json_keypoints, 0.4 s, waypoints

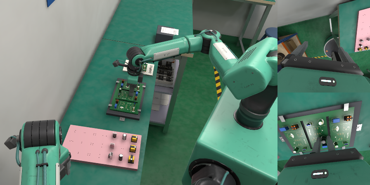R 562 -287 35, 0 -1 -100, 39 -92 1, 22. L 440 376 223, 0 0 -100, 0 -100 0, 110. Camera 109 632 915, 31 -69 -65, -86 -49 11
{"right": {"points": [561.6, -285.7, 155.4, 553.6, -267.1, 35.3, 570.2, -306.1, 35.6]}, "left": {"points": [439.8, 375.6, 343.4, 439.6, 310.6, 223.4, 439.5, 440.6, 223.3]}}

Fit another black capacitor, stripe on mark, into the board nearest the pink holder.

{"right": {"points": [561.0, -285.2, 171.0, 553.2, -266.6, 50.9, 569.8, -305.5, 51.2]}, "left": {"points": [439.6, 376.2, 343.2, 439.5, 311.2, 223.2, 439.5, 441.2, 223.2]}}
